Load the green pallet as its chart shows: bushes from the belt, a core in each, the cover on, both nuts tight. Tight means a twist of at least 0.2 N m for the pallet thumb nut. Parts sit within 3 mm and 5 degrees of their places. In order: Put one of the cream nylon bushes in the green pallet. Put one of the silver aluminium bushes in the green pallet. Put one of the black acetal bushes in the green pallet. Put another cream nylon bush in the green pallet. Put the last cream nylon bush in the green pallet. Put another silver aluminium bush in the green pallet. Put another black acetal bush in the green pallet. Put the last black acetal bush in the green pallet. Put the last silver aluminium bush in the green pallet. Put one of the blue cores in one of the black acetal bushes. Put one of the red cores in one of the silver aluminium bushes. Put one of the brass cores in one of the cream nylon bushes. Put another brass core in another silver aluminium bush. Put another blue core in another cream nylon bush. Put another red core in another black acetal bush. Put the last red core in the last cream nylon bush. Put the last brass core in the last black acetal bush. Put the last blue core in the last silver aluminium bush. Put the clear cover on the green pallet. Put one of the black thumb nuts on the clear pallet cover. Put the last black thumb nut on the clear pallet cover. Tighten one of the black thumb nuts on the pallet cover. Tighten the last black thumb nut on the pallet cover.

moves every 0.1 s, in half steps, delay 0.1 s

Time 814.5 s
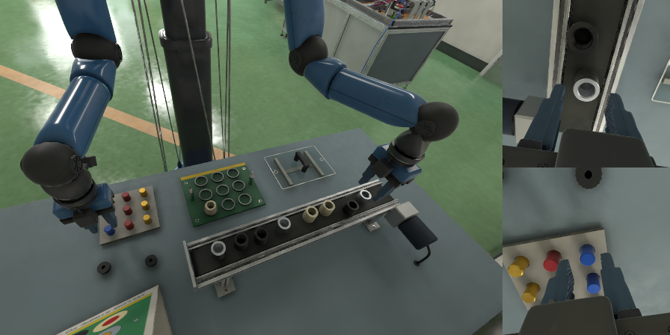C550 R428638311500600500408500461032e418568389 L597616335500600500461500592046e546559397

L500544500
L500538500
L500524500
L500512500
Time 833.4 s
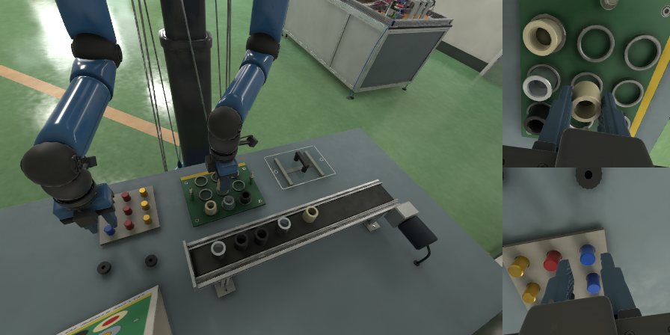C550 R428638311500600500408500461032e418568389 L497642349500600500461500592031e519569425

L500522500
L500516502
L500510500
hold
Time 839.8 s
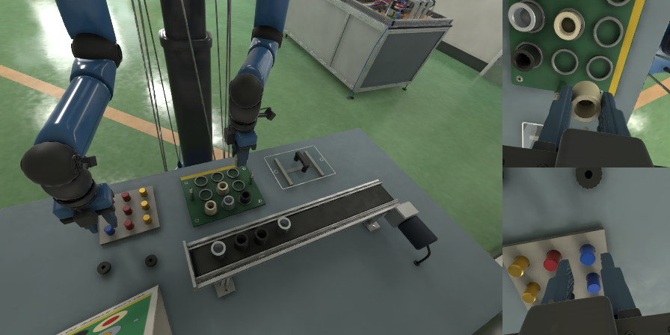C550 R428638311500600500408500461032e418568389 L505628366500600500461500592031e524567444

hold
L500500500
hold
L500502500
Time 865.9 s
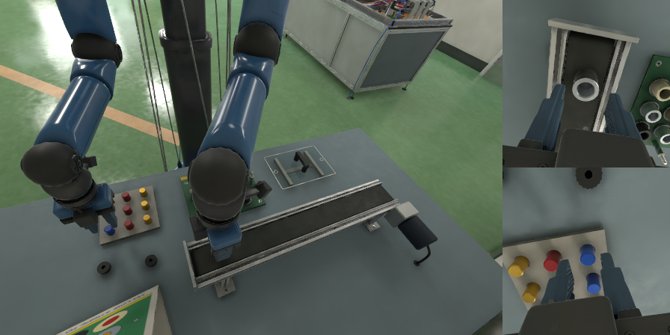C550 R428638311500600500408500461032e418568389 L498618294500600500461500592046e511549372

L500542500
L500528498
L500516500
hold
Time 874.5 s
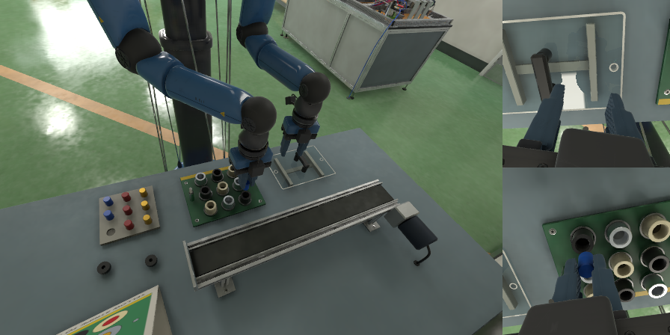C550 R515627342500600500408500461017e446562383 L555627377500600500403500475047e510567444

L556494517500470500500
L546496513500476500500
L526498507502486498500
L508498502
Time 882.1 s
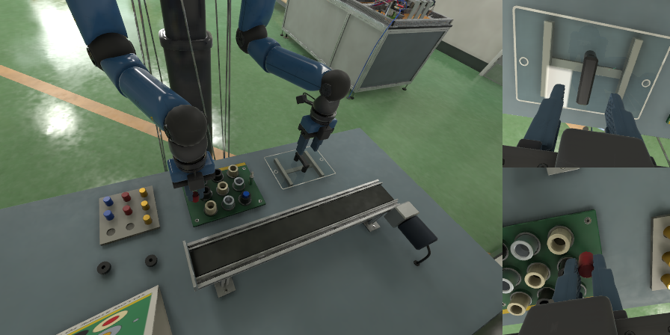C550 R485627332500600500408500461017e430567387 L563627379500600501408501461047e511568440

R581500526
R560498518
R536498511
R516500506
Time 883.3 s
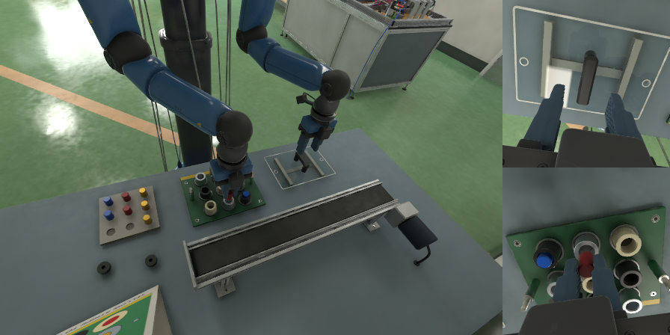C550 R502636336500600500408500461017e439565383 L563627379500600501408501461047e511568440

R500524500
R500522500
R500520500
hold
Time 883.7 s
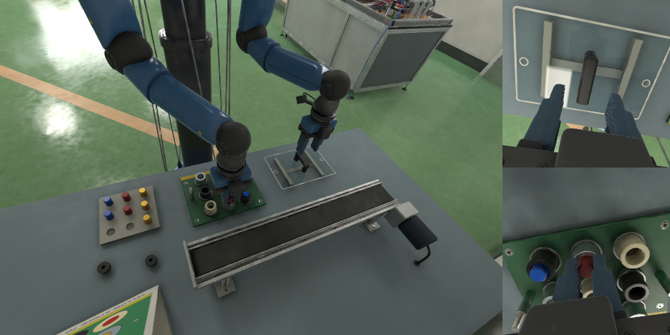C550 R502641336500600500408500461017e440564383 L563627380500600501408501461047e511568440

R500502500
hold
hold
R500502500500500500515
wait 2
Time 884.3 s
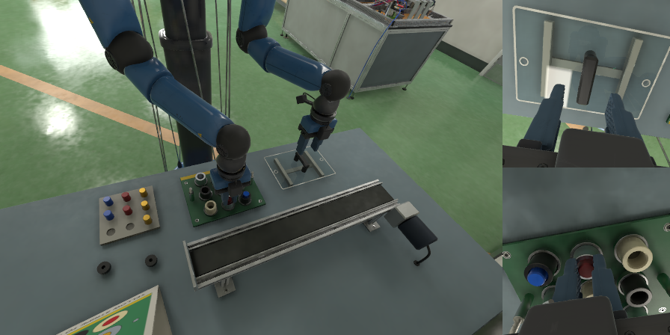C550 R503641336500600500408500461031e440564383 L563627380500600501408501461047e511568440

hold
R498500500
hold
R498490500
R494472498
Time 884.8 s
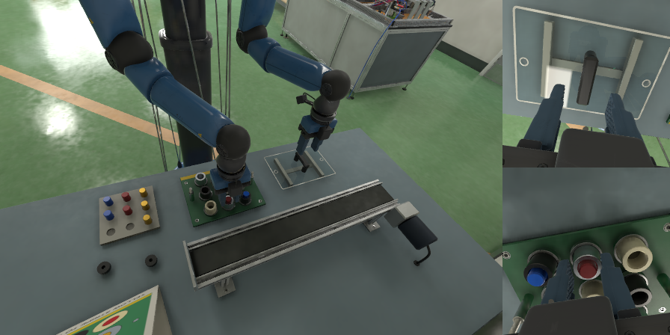C550 R502641336500600500408500461032e439564383 L563627379500600501408501461047e511568440

R476462493
R450466485
R427476478
R413486472
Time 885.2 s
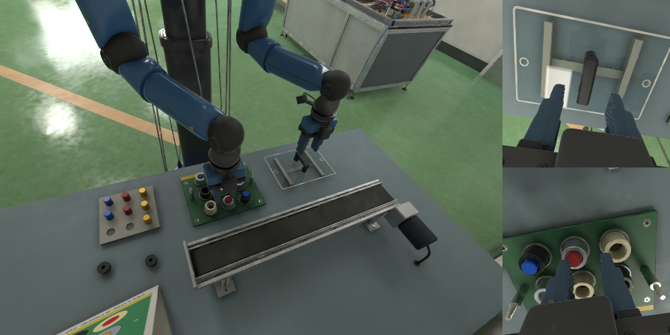C550 R495634334501600500408500461032e432566386 L563627379500600501408500461047e511568440

R407494470
R407500472
R409506472
R409512472
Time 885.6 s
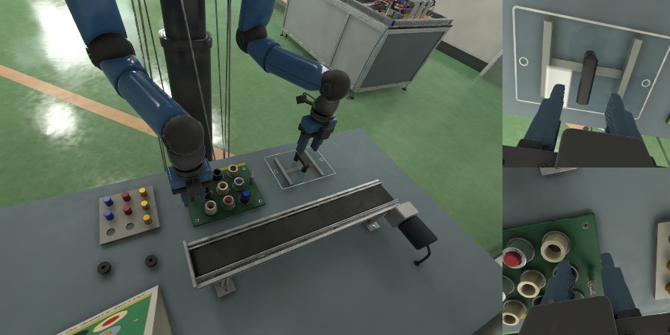C550 R472633327501600500408501461032e423568391 L563627379500600501408500461047e511568440

R411516472
R413520472
R423518476
R444514481
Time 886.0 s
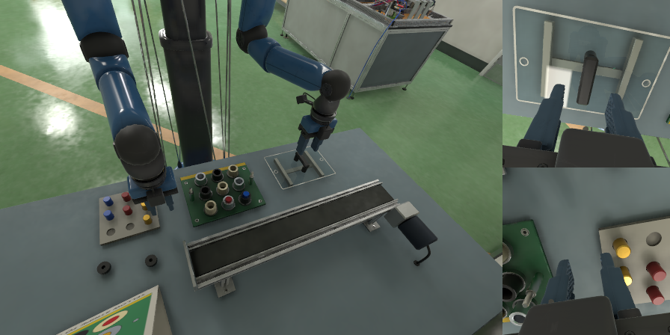C550 R453637321501600500408501461032e419569393 L563627379500600501408500461047e511568440

R466510489
R486504496
hold
hold
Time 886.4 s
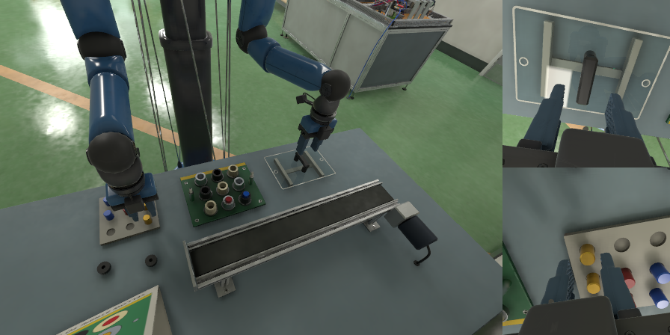C550 R449638320500600500408500461032e419569394 L563627379500600501408501461047e511568440

hold
R498516500
R496532502
R498532502
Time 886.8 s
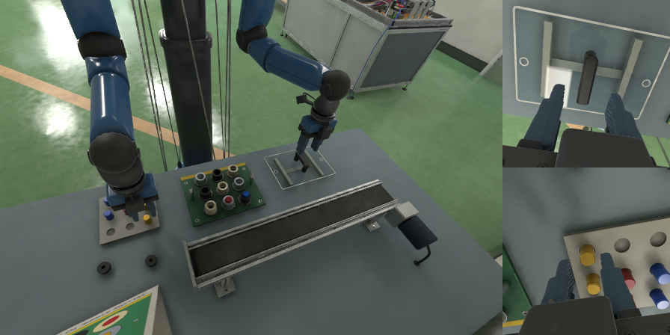C550 R448642320500600500408500461032e419569393 L563627379500600501408501461047e511568440

R500522500
R500510500
hold
hold
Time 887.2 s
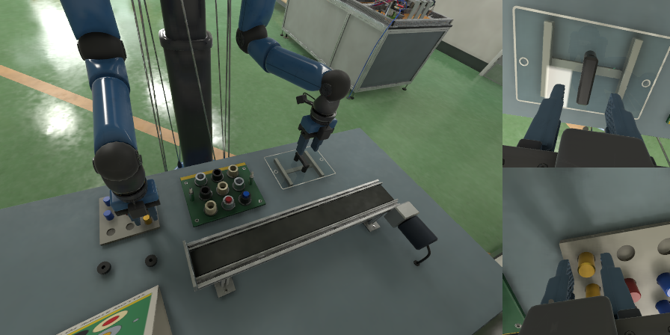C550 R448645320500600500408500461032e419569393 L563627379500600501408501461047e511568440

R500500500500500500468
hold
hold
hold
hold
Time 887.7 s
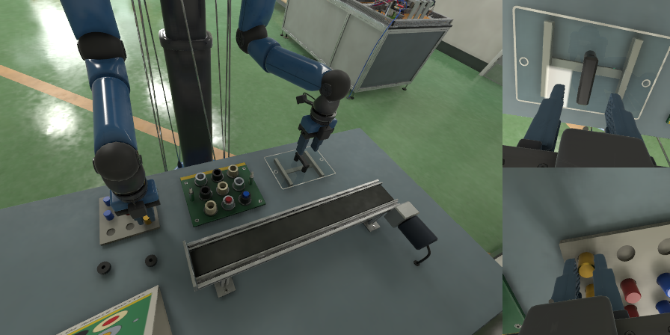C550 R448645320500600500408500461017e419569393 L563627379500600501408501461047e511568440

hold
R500488500
R502468502
R518454506
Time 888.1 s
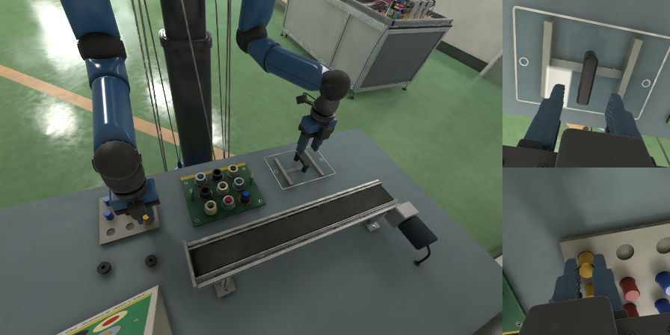C550 R449642320500600500408500461017e419569394 L563627379500600501408501461047e511568440

R542446513
R564450518
R581460522
R587470524
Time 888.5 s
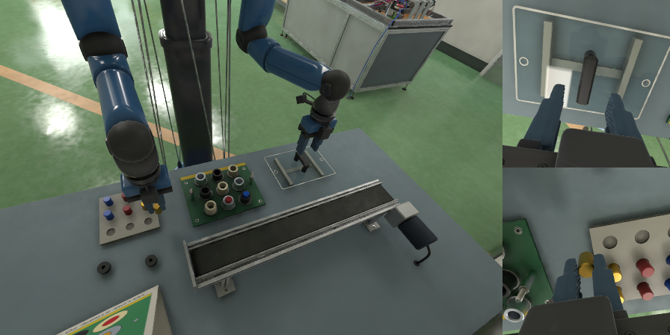C550 R464631325500600500408500461017e421569393 L563627380500600501408501461047e511568440

R589474524
R589482526
R589488524
R577492520
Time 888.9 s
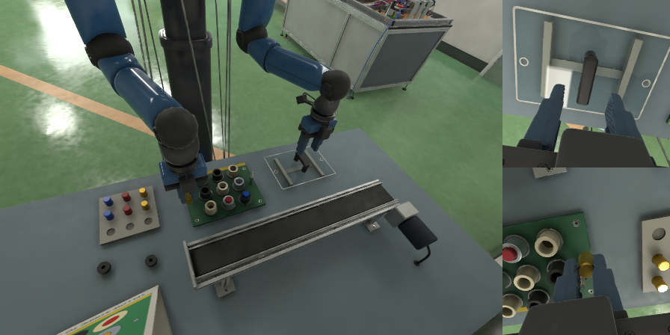C550 R481627329500600500408500461017e427568388 L563627379500600501408501461047e511568440

R558496516
R536500511
hold
hold
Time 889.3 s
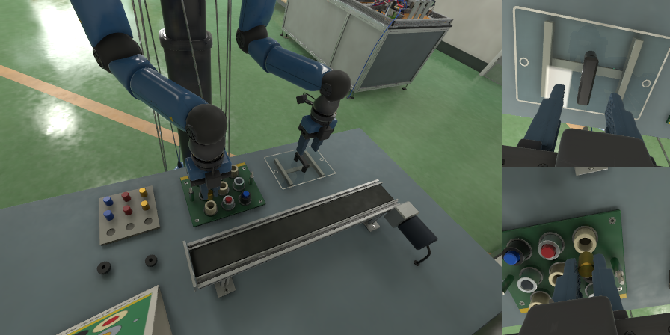C550 R490627332500600500408500461017e431567386 L563627379500600501408500461047e511568440

hold
R500498500
hold
hold
hold
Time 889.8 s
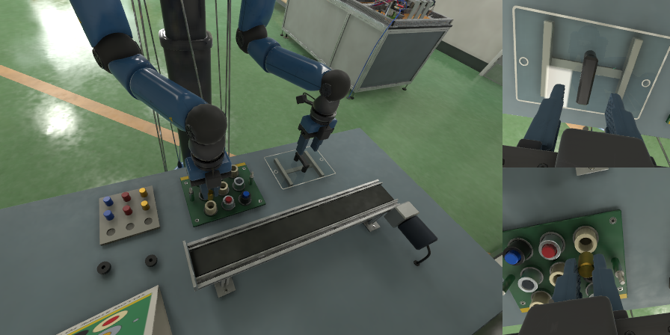C550 R490627332500600500408500461017e431567386 L563627379500600501408501461047e511568440

R500518500
R502538498
R500544498
R500538500
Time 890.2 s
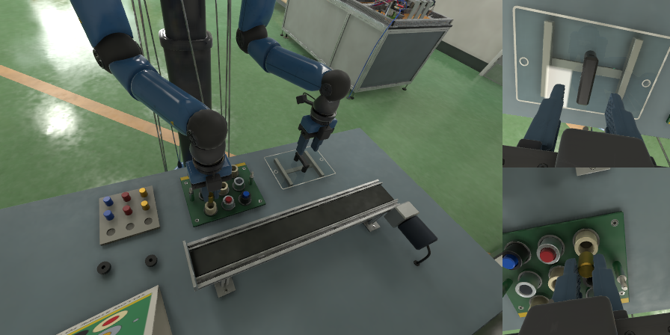C550 R490632331500600500408500461017e432566386 L563627380500600501408501461047e511568440

R500530500
R500524500
R500520500
R500518500
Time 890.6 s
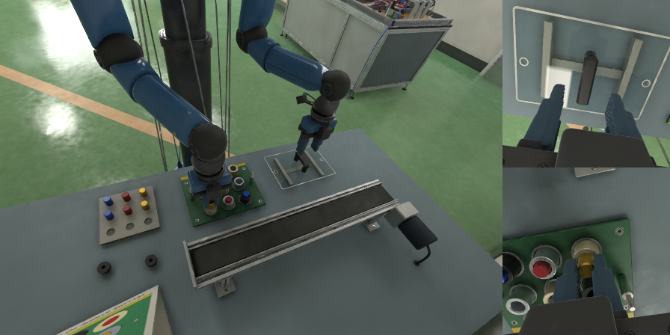C550 R490640331500600500408500461017e432566385 L563627379500600501408501461047e511568440

R500510500
R500502500
hold
hold
R500500500500500500515
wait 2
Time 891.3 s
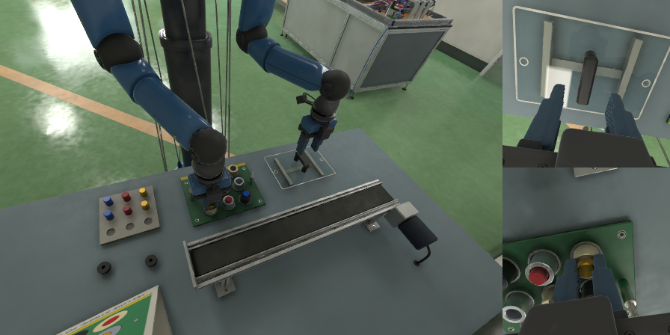C550 R490641331500600500408500461017e433566385 L563627379500600501408501461047e511568440

hold
hold
hold
R498486500
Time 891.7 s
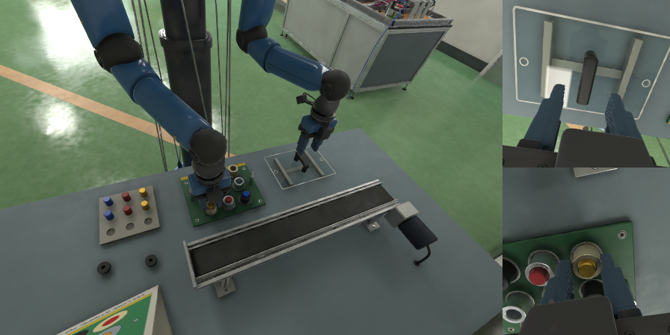C550 R490641331500600500408500461032e433566385 L563627379500600501408501461047e511568440

R496466500
R482456500
R458464501
R432478500
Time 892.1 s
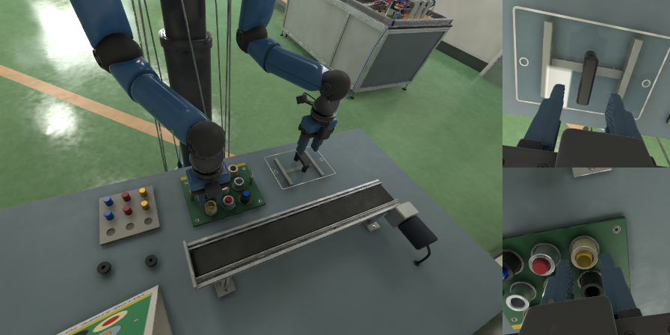C550 R487634331500600500408500461032e429567388 L563627379500600501408500461047e511568440

R410490498
R400502499
R398510499
R400518499
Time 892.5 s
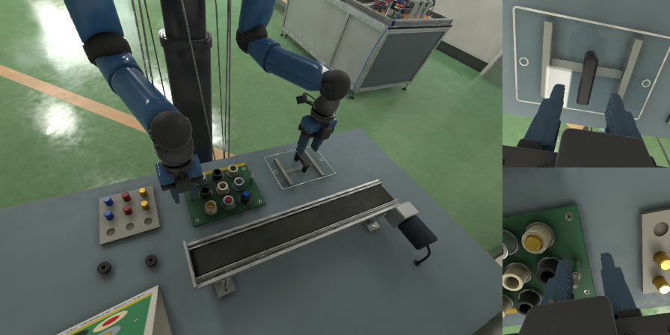C550 R465633331501600500408501461032e419569396 L563626379500600501408500461047e511568440

R402522499
R416522498
R436518500
R460512499
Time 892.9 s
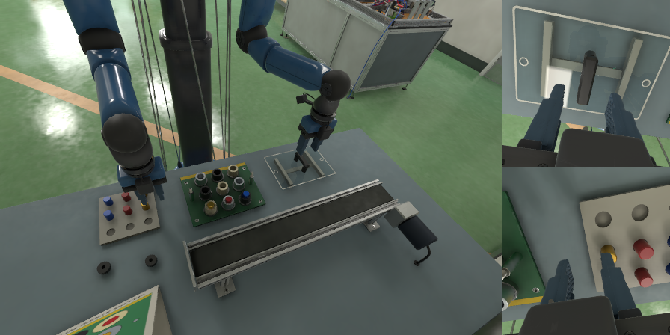C550 R447637331501600500408501461032e415569404 L563627380500600501408500461047e511568440

R482504498
hold
hold
hold
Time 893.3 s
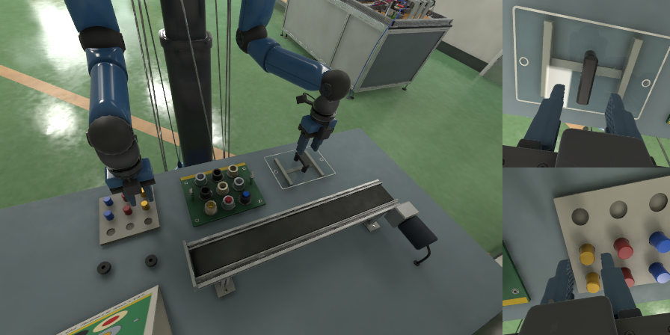C550 R444638331500600500408500461032e415569404 L563627379500600501408501461047e511568440

R500516502
R498532502
R498532502
R498524500
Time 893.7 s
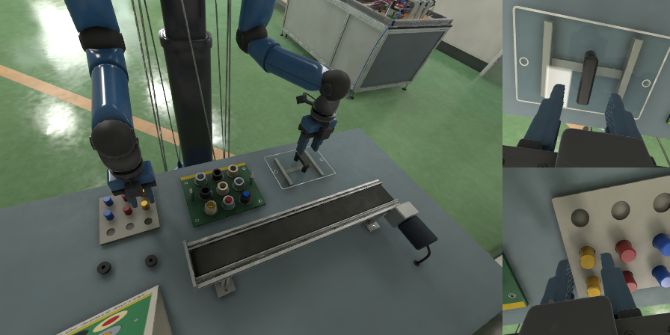C550 R444642331500600500408500461032e415569404 L563627380500600501408501461047e511568440

hold
R500502500
hold
hold
R500500500500500500468
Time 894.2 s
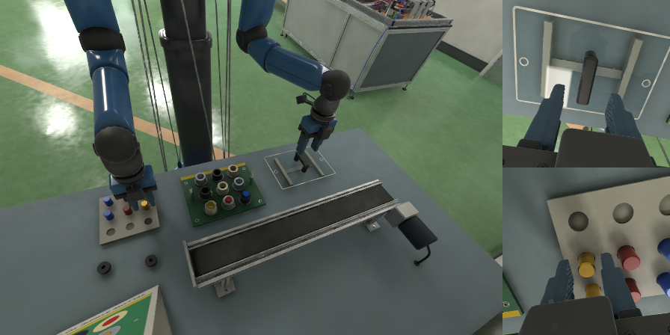C550 R444645331500600500408500461032e415569404 L563627380500600501408501461047e511568440

hold
hold
hold
hold
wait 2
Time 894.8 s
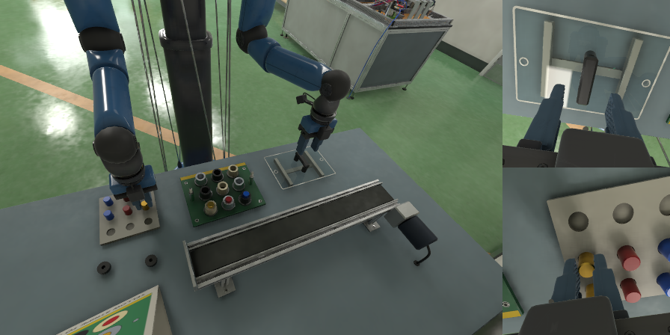C550 R444645331500600500408500461017e415569403 L563627379500600501408501461047e511568440

hold
R502486500
R504464502
R518448508
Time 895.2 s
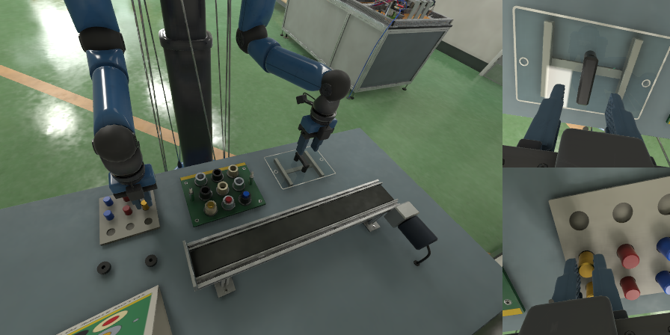C550 R444641331500600500408500461017e415569404 L563627379500600501408501461047e511568440

R544440517
R569444526
R583456530
R591468532
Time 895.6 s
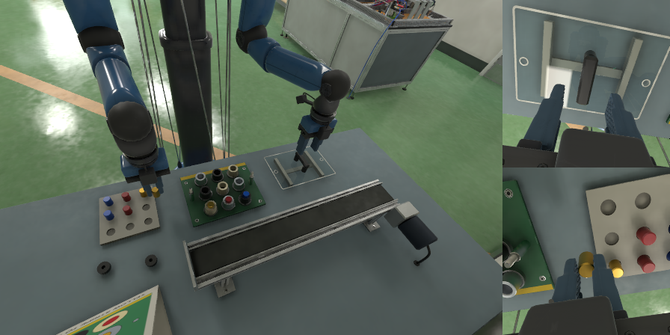C550 R460629337500600500408499461017e414569403 L563627380500600501408501461047e511568440

R595480534
R597488535
R597494535
R597498535500500498500
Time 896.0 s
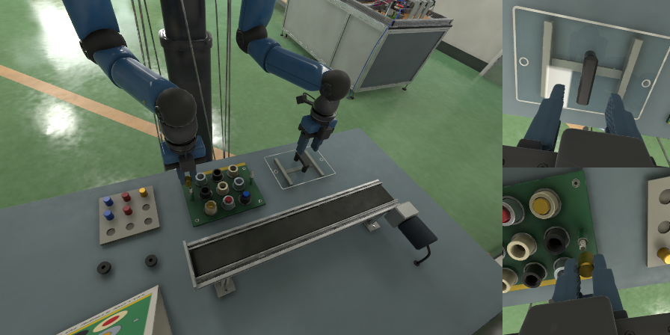C550 R479626343500600500408499461017e420569397 L563627379500600501408501461047e511568440

R597500535
R597500535
R597500533
R585500530
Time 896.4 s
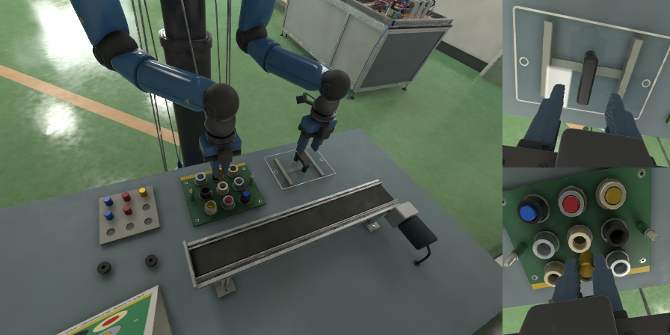C550 R500626351500600499408500461017e431567392 L563627379500600501408501461047e511568440

R565500522
R538500513
R514498506
R502498502
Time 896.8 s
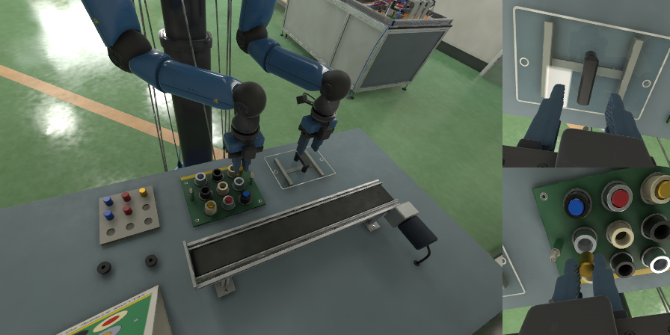C550 R510626354500600500408500461017e437566390 L563627379500600501408500461047e511568440

hold
hold
hold
hold
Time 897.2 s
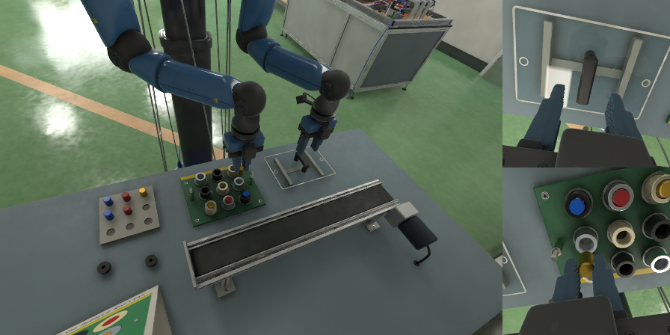C550 R509626354500600500408500461017e437566390 L563627379500600501408501461047e511568440

R500500500
hold
R500500500
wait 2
R500520500
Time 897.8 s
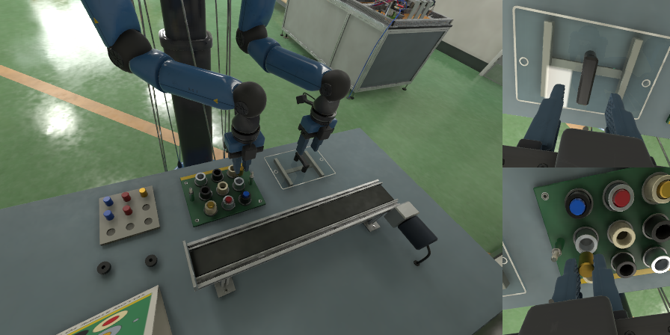C550 R510627354501600500408500461017e437566390 L563627379500600501408501461047e511568440

R500540500
R500542500
R500536500
R500530500
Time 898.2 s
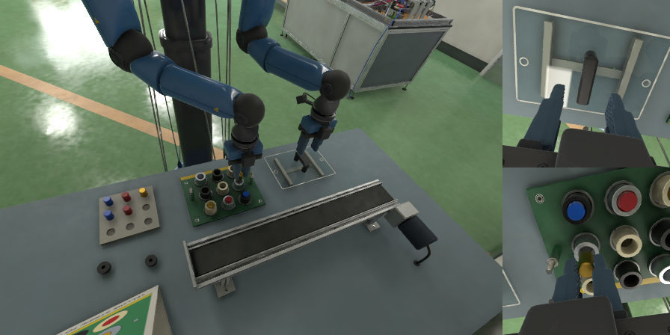C550 R509636354500600500408500461017e438566389 L563627379500600501408501461047e511568440

R500524500
R500520500
R500518500
R500510500
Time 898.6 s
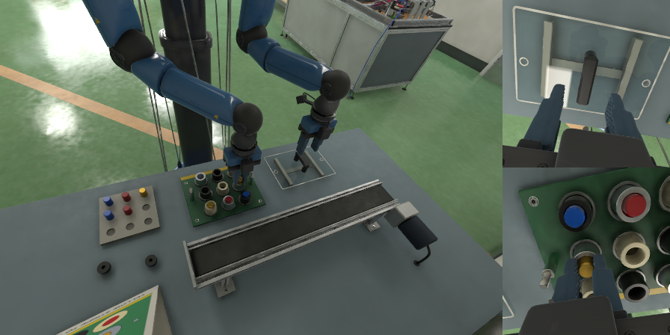C550 R509641354500600500408500461017e439565389 L563627379500600501408501461047e511568440

hold
hold
R500500500500500500515
hold
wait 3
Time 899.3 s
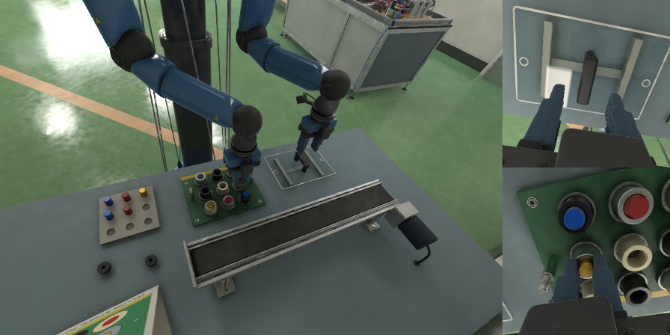C550 R510641354500600500408500461032e439565389 L563627379500600501408501461047e511568440

hold
R498496500
R496478500
R490460496
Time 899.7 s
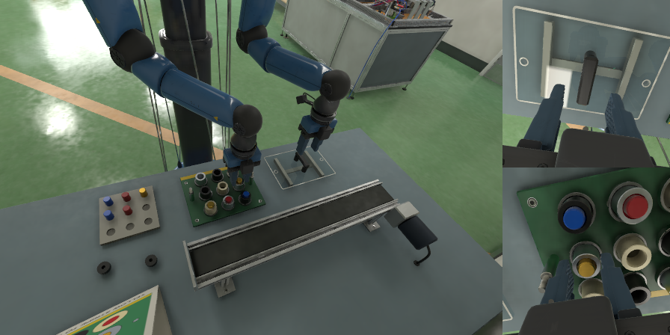C550 R509639354500600500408500461032e438566389 L563627379500600501408501461047e511568440

R466460487
R435470476
R415482468
R407494464
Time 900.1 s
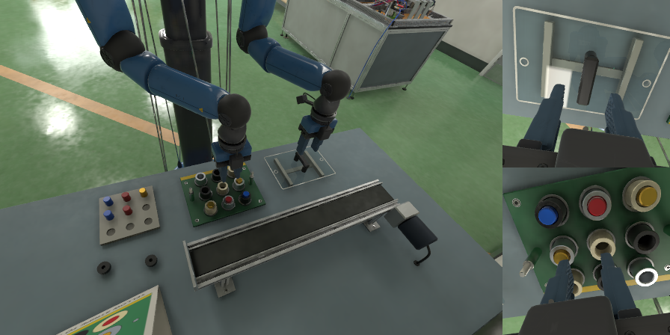C550 R497632350501600500408501461032e429568392 L563627380500600501408500461047e511568440

R405500464
R405500464
R405502464
R405502464
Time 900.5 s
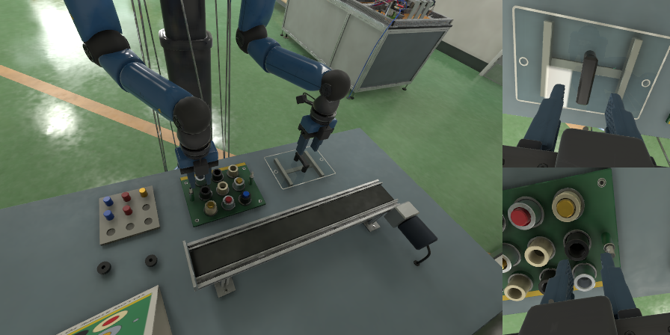C550 R474632341501600500408501461032e419569398 L563627379500600501408500461047e511568440

R405504464
R405506464
R405510462
R405514462
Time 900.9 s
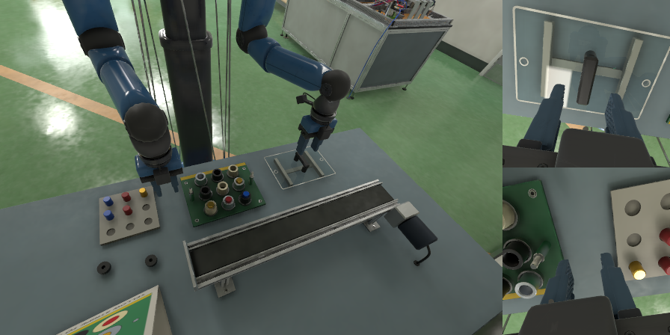C550 R455633334501600500408501461032e415569403 L563627380500600501408500461047e511568440

R407514462
R407514464
R407516464
R411514464
